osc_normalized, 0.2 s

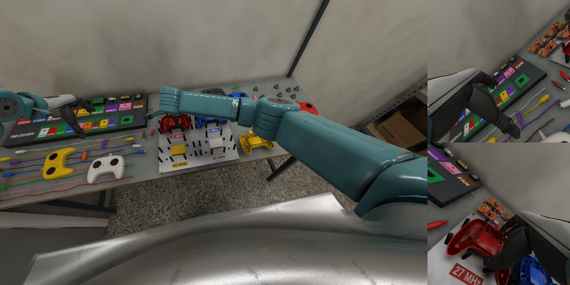R 566 65 44, 0 4 -100, 100 -5 0, 39, tips 15 9 124, 15 83 125, 6 45 63. L 529 360 142, 1 0 -100, -100 0 -1, 96, tips 15 12 123, 21 -106 124, 4 -106 125. Base. Camera 140 -13 531, 50 -10 -86, -19 -98 0

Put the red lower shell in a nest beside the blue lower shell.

[0.000, 0.000, 0.000, 0.000, 0.000, 0.000, 0.11, -0.004, -0.080, 0.006, -0.006, 0.077, 0.000, 0.000, 0.000, 0.000, 0.000, 0.000, 0.000, 0.000, 0.000, 0.000, -1.00, 0.000, 0.000, 0.000, 0.000, 0.000, 0.000, 0.000, 0.000, 0.000, 0.000, 0.000, 0.000]
